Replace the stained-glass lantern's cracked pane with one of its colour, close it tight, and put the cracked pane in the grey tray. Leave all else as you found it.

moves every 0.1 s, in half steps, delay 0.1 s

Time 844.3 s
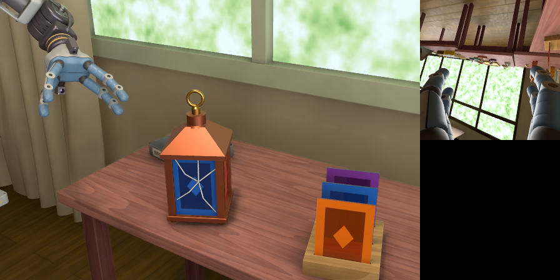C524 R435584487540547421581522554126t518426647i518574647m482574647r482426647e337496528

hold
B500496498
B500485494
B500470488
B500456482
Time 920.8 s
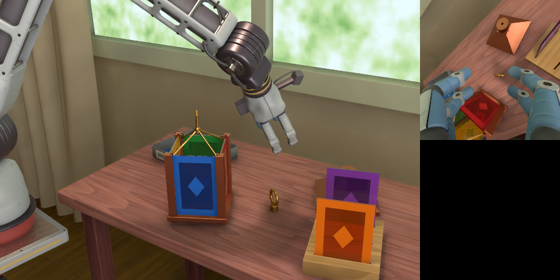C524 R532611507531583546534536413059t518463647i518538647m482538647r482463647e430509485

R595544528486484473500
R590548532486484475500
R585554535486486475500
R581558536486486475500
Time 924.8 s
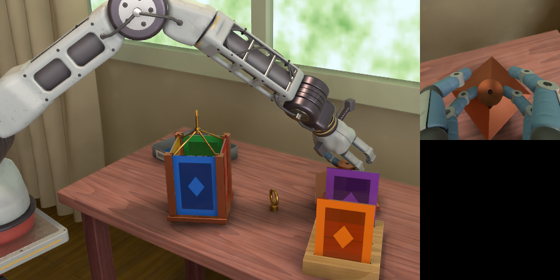C524 R575638526551576540561500421059t518463646i518538647m482526646r482473647e464539496

R441416495
R426418496
R421422495
R418424495498498501500
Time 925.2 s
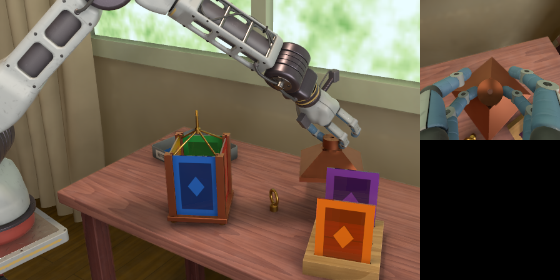C524 R564620526551576540561500421059t518463646i518538647m482526646r482473647e451524495

R418426495
R419424497
R419424497
R418424495
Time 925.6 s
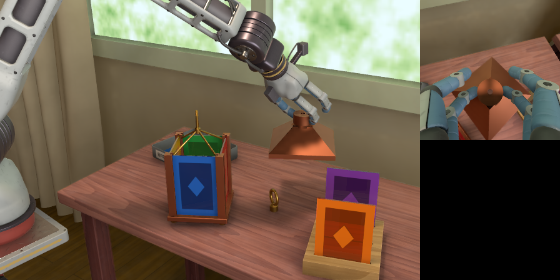C524 R547604525551576540562499421059t518463646i518538647m482526646r482473647e432510494

R416426496
R416428496
R414430496
R411434496
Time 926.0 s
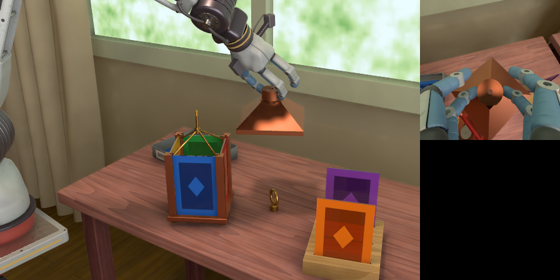C524 R529589524551576540562500421059t518463646i518538647m482526646r482473647e412501492

R408440495
R405448495500498503500
R400456494
R398472495500498500500
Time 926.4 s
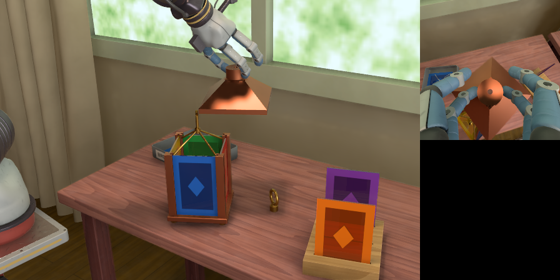C524 R509576522551577540562500422059t518463646i518538647m482526646r482473647e389496491

R404492496
R435530497
R470560498
R494574499
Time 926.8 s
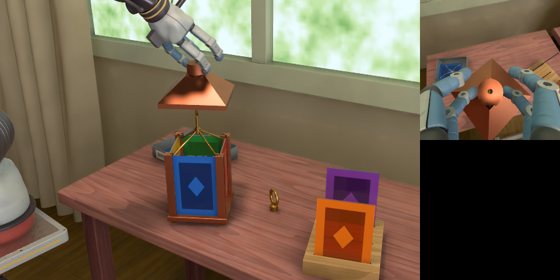C524 R490575521551576540563500422059t518463646i518538647m482526646r482473647e370496489

R499568498
R500556500
R500540500
R500520500
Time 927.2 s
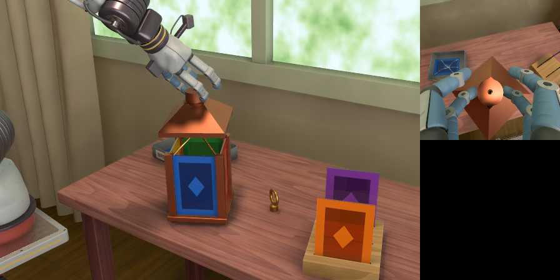C524 R489590521550576540563500422059t518463646i518538647m482526646r482473647e376495490

R499506498
R499498498
hold
R500500500
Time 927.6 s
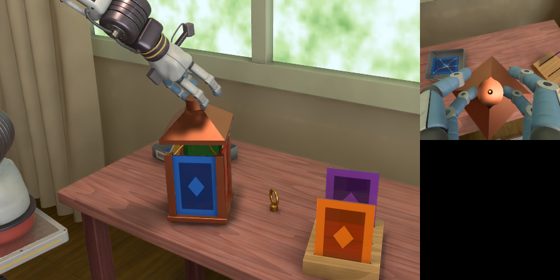C524 R489593521550577540563500422059t518463646i518538647m482526646r482473647e378495490

R500510500500498500500
R498522501500496500500
R500528500
R500528500
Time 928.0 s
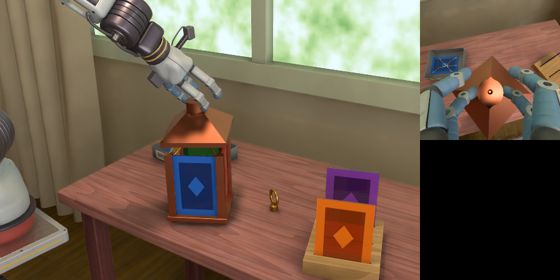C524 R489596521550576541564500423059t518463646i518538647m482526646r482473647e379495490

R500522500
R500516500
R500514500
R499512498
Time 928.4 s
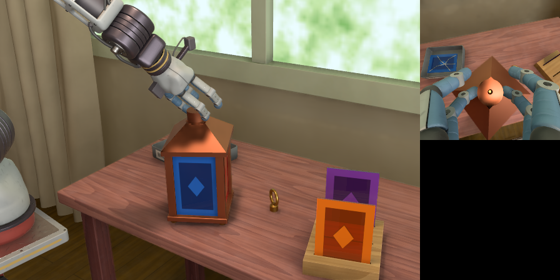C524 R489601521550576541564500423059t518463646i518538647m482526646r482473647e383495490

R499506498
hold
hold
Rm500507500r500492500
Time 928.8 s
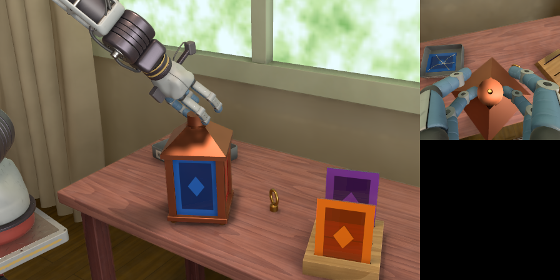C524 R489603521549577541564500423059t518463646i518538647m482526646r482473647e385496490

Rm500515500r500485500
Rm500517501r500483501
R498502501m500516500r500484500
Rm500506500r500495500
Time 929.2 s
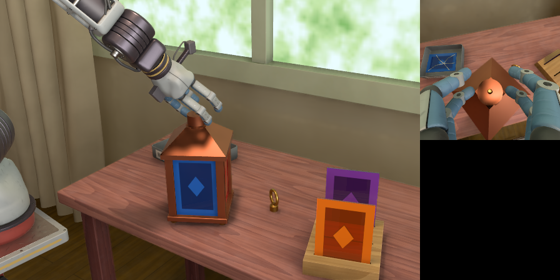C524 R489602521550577541564500423059t518463646i518538647m482538647r482462647e384496490

Rm500499499r500501499
Rm500497500r500504499
Rm500497500
hold
hold
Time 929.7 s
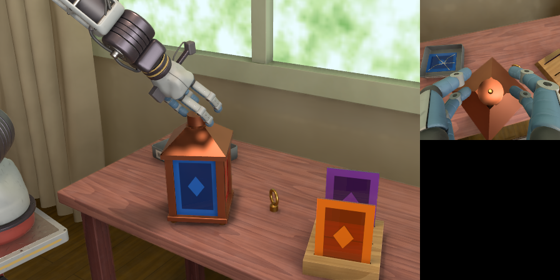C524 R489603521549577541564500423059t518463646i518538647m482541647r482458646e385496490

R498484497t500503501i500496500m500497500r500503501
R494466492500498500500t500507501i500493500m500494500r500507501
R496448485493494500500t500510500i500490500m500490500r500510500
R507444480486486501500t500511500i500489500m500489500r500511500
R530454474474474502500t500511500i500488500m500488500r500512500
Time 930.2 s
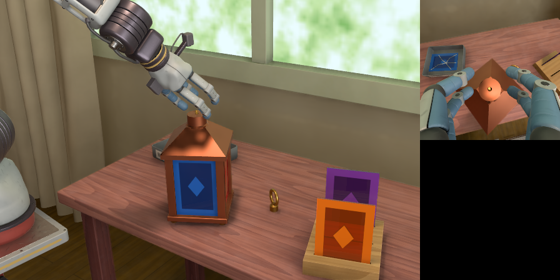C524 R489596520549577541566498425047t518469647i518532647m482536647r482464647e380495490

R554476471462462504500t500511500i500488500m500488500r500512500
R571498471454450505500t500505500i500494500m500488500r500512500
R578516473453442508500t500504500i500495500m500495500r500506500
R579544482457440510500m500495500r500506500
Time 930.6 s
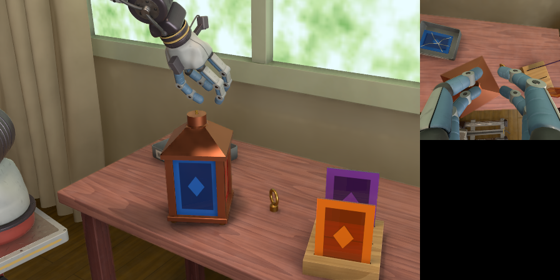C524 R498590514537587531583484447022t518482647i518519647m482522647r482478647e389496490

R575566490460442510500t500504499i500494499m500496499r500504499
R566582500467450510500t500501500i500498500m500497500r500503500
R556588504476456511500
R547594509480462510500t500499500i500501500
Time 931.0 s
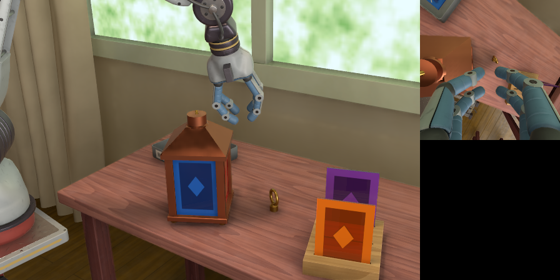C524 R514603511519597517598482491015t518485646i518515647m482517646r482483647e416503493

R541598511483468511500
R538596514486470508500
R538596514487470510500
R535592513489472509500
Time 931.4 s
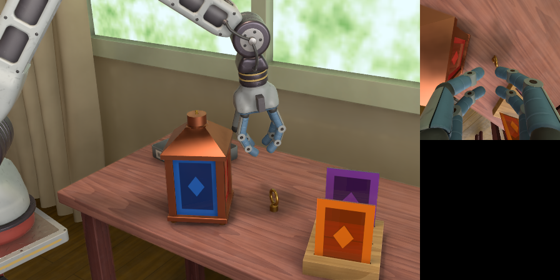C524 R523624513508599507598490519016t518484646i518516647m482517647r482484647e437513498

R531584514490476507500
R523560510492482506500
R515540506495488504500
R508518501498494501500
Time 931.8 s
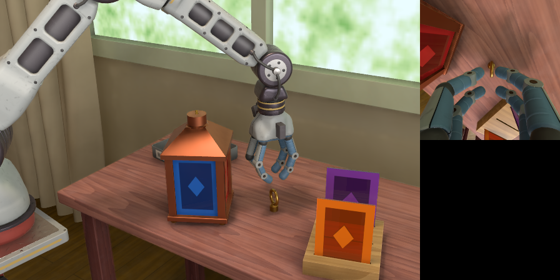C524 R529641516501600501593499537016t518484646i518516647m482517647r482484647e451525502

R503506500
hold
hold
R500516500500506500500
R500532500500512500500
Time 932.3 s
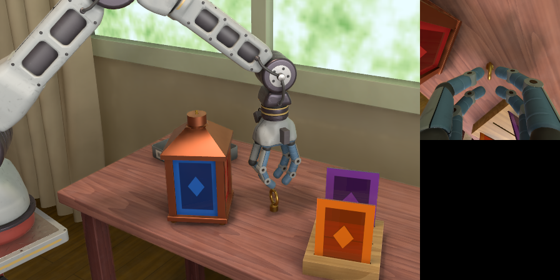C524 R530643516500600500592500539016t518484646i518516647m482517647r482484647e453527503

R498544501500512500500
R498544501500510500500
R500542500
R500532500
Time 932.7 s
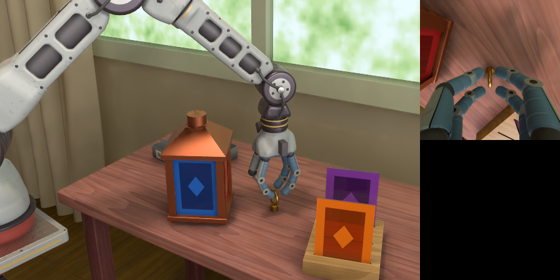C524 R530651516500600500595500532016t518484646i518516647m482517647r482484647e456531503

R500518500
hold
hold
hold
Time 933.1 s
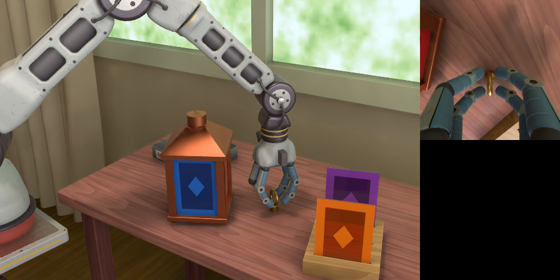C524 R530656516500600500595500531016t518484646i518516647m482517647r482484647e458533504

Rt500503500i500496500m500496500r500504500
Rt500505500i500495500m500495500r500506500
Ri500495500m500494500
Rt500505500i500494500m500494500r500506500
Rt500505500i500494500m500494500r500506500
Rt500505500i500494500m500494500r500506500
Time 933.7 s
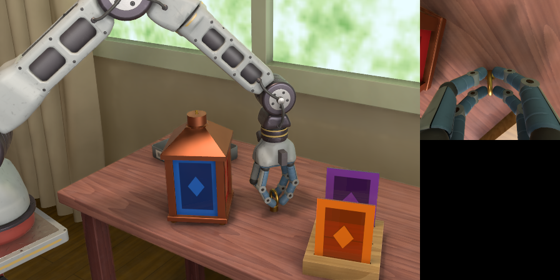C524 R530656516500600500595500531006t518489647i518511647m482511647r482489647e458533504

Rt500502498i500495497m500495497r500506497
Rt500503498i500494497m500494497
R500492500
R500474500i500496498
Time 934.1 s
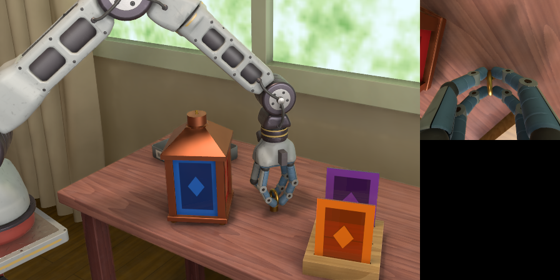C524 R530656516500600500595500531004t518490647i518509647m482510647r482491647e458533504

R497448500500492500500
R491426502500480500500
R481408505500462500500
R472402506500442500500
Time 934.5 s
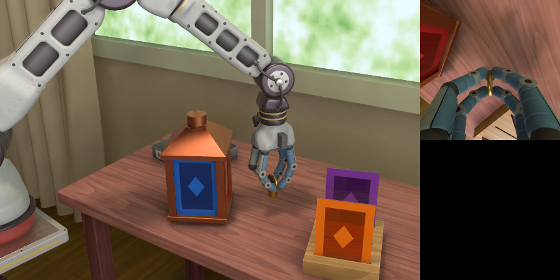C524 R528644516500600500591500541004t518490646i518510647m482510647r482491647e453528503

R466398508500430500500
R463400508500424500500
R460402508498420501500
R460406508498414501500
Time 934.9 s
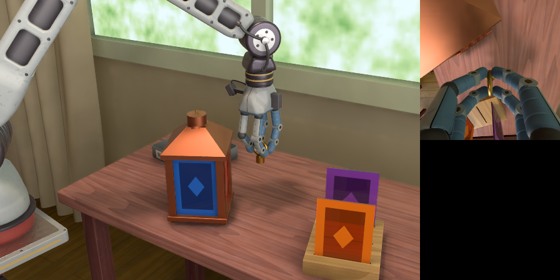C524 R521622518501600500559499581004t518490646i518510647m482510647r482491647e440517502

R457412510501408502500
R455418510501404502500
R455428510500402500500
R455438510500402500500
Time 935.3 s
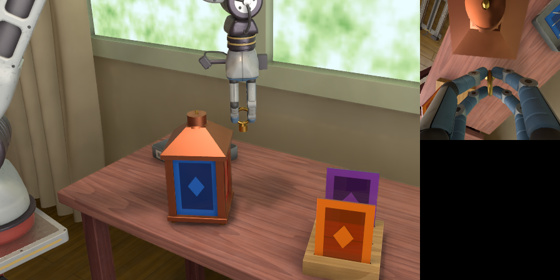C524 R512604520501600500495500600004t518490646i518510647m482510647r482491647e427508501

R455446510498404501500
R453454508498404501500
R455462510500402500500
R455470510501402502500
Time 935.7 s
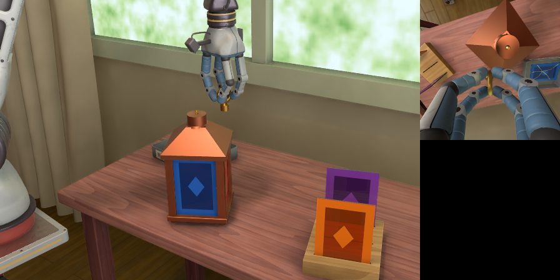C524 R502593521500600500431500572004t518490646i518510647m482510647r482491647e415503499

R457478510501410502500
R463484508500424500500
R471488505500440500500
R480494503500456500500
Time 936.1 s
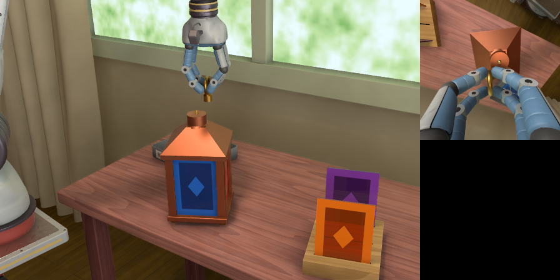C524 R493588523500600500402500518004t518490646i518510647m482510647r482491647e407500498

R487496503500474500500
R494498502500488500500
R500500500
hold
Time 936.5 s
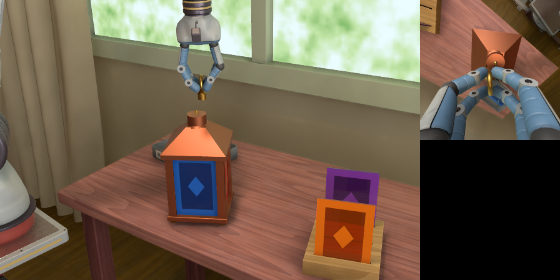C524 R491588524500600500400500501004t518490646i518510647m482510647r482491647e404499498

hold
R492506493
R485512484
R483518481
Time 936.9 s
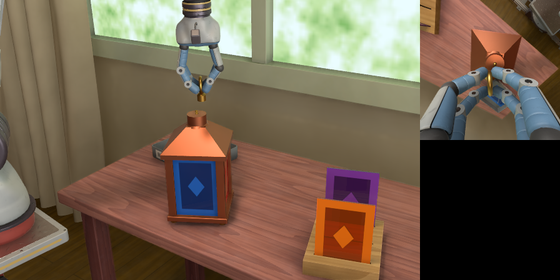C524 R490589523500600500400500501004t518490646i518510647m482510647r482491647e404499497

R488520484
R491518492
R498512497
R500510500
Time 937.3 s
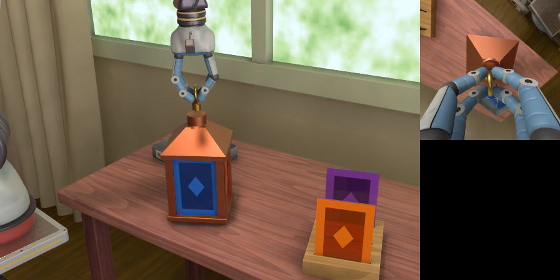C524 R488592520500600500400500501004t518490646i518510647m482510647r482491647e402498496

R500508500498504501500
R500504500500516500500
R500502500500536500500
R500502500500572500500
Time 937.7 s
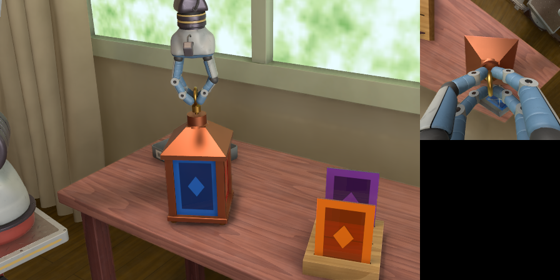C524 R488593520500600500400500510004t518490646i518510647m482510647r482491647e402498496

R500502500500602500500
R502502499500614500500
R502502499500618500500
R500502500500618500500
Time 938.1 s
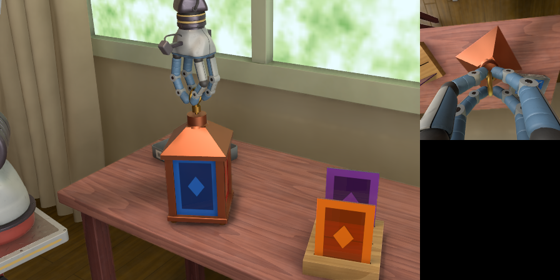C524 R488594520500600500432500574004t518490646i518510647m482510647r482491646e402498496

R499502498500618500500i500495498m500494497r500504499
R499502498500618500500
R499502498500620500500
R500502500501618502500
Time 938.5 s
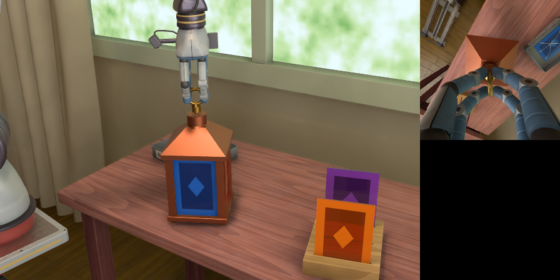C524 R488594520501600500513500599004t518490646i518510647m482510647r482491647e402498496

R500502500501618502500
R499502498500618500500
R497500500500618500500
R498500501500618500500
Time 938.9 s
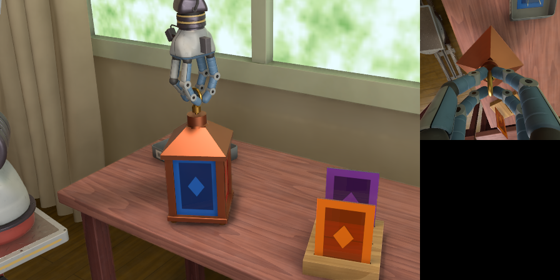C524 R487594520500600500584500555004t518490646i518510646m482510646r482491647e402498496

R500502500498618501500
R500502500498618501500
R498500501500620500500
R498500501500620500500
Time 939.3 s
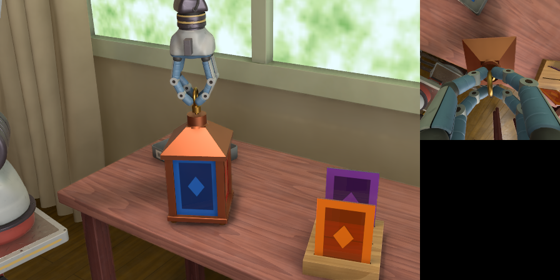C524 R487594520500600500596500471004t518490646i518510646m482510646r482491647e402498497

R500500500500618500500
R500500500500618500500
R500500500500618500500
R501500502500618500500
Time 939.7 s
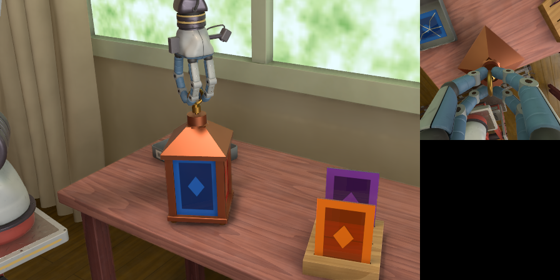C524 R487594520500600500540500408004t518490646i518510646m482510646r482491647e402498496

R501500502500618500500
R500500500498618501500
R500500500498618501500
R501500502500618500500
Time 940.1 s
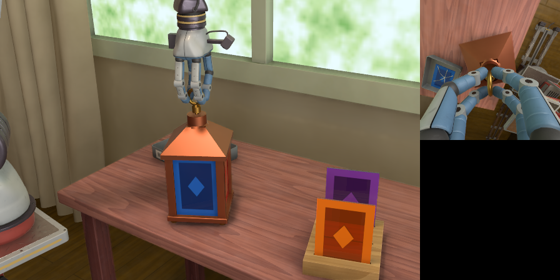C524 R487594520500600500456500410004t518490646i518510646m482510646r482491647e402498496

R500500500500610500500
R500500500500570500500
R500500500500526500500
hold
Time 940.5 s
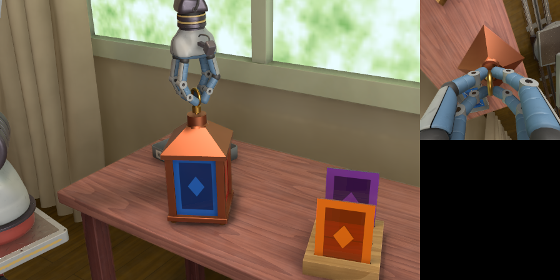C524 R487594520500600500411500454004t518490646i518510646m482510646r482491647e402498496

hold
R500486500500496500500t500502499i500498499m500497499r500502499
R500474500500488500500t500499500i500499500m500499500r500501500
R500468500500460500500i500501500m500501500r500500499
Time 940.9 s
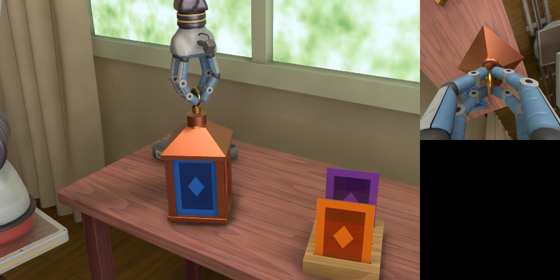C524 R487592520500600500412500452005t518490647i518510647m482511647r482490647e402498496

R500472500500428500500t500499500r500500499
R500486500500406500500t500499500i500501500m500502500r500499500
R500494500500394500500t500498500i500501500m500502500r500498500
R500500500500388500500t500498500i500502500m500502500r500496500
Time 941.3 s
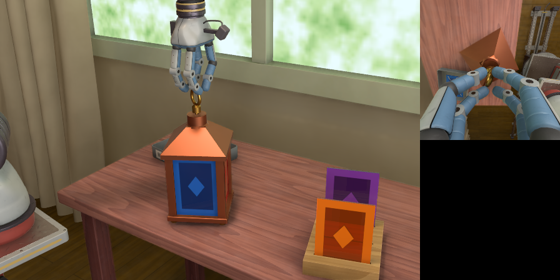C524 R488588520500600500450500414007t518489647i518511647m482512647r482490647e400498496

R500500500500386500500
R500502500500388500500
R500500500500388500500
R500500500500386500500
